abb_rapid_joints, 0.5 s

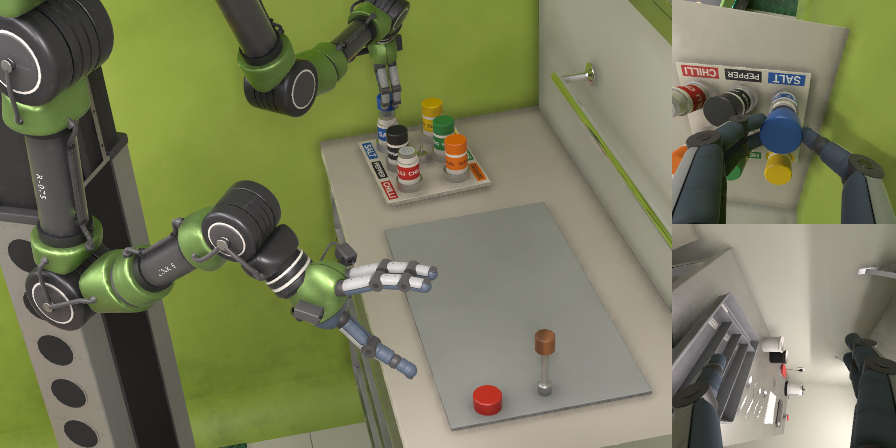R joints 9 -15 142 4 -88 -4, 531 -258 405, 98 -6 -20, 20 -2 98, 126, tips 0 -75 146, 12 74 147, -12 74 147. L joints 74 16 80 -28 -69 -130, 192 753 132, 2 -3 -100, -50 87 -3, 34, tips 0 25 143, 12 -26 146, -12 -27 146. Torso joints 753. Base. Camera 836 -1210 1246, -31 76 -57, 95 31 -10
T_ROB_R: MoveAbsJ [9.2,-15.2,141.6,4.1,-87.8,-3.9], vmax, fine, tool0;
T_ROB_R: g_MoveTo 126.1;
T_ROB_R: Set_thumb [0.0,-74.9,145.6];
T_ROB_R: Set_index [11.5,73.7,146.7];
T_ROB_R: Set_middle [-11.5,73.7,146.7];
T_ROB_L: MoveAbsJ [74.4,15.7,80.4,-27.6,-68.9,-130.5], vmax, fine, tool0;
T_ROB_L: g_MoveTo 34.2;
T_ROB_L: Set_thumb [0.0,24.6,143.2];
T_ROB_L: Set_index [11.5,-26.5,146.0];
T_ROB_L: Set_middle [-11.5,-26.7,146.4];
Set_torso [752.5];
Set_base [0.0,0.0,0.0];

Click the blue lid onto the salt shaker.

T_ROB_R: Set_index [11.5,73.6,146.8];
T_ROB_R: Set_middle [-11.5,73.6,146.8];
T_ROB_L: MoveAbsJ [74.6,15.5,76.5,-28.3,-65.2,-128.7], vmax, fine, tool0;
T_ROB_L: g_MoveTo 19.5;
T_ROB_L: Set_thumb [0.0,-15.4,122.2];
T_ROB_L: Set_index [11.5,12.5,127.0];
T_ROB_L: Set_middle [-11.5,13.2,126.5];
Set_base [0.1,0.2,0.0];
